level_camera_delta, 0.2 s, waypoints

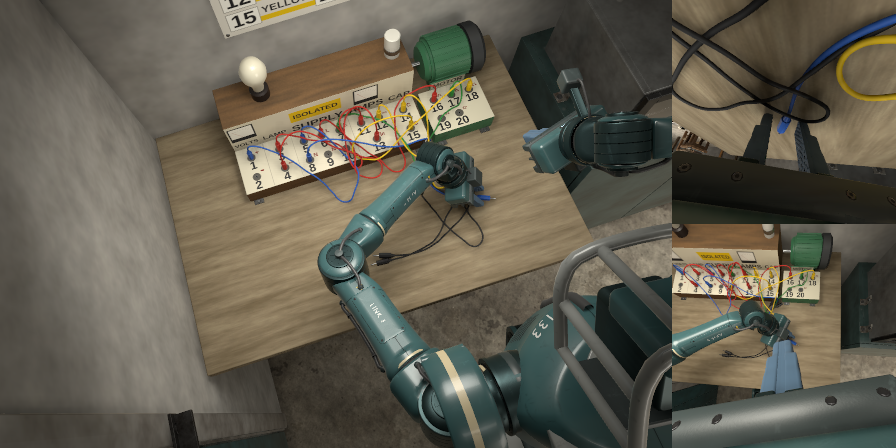R 258 792 417, -23 84 49, 84 -8 54, 0. L 240 1171 473, 55 84 -5, 9 1 100, 28. Base. Camera 2051, -7 94 33, 100 8 0

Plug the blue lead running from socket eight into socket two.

R500500500 L500507500500500501500 B500500500
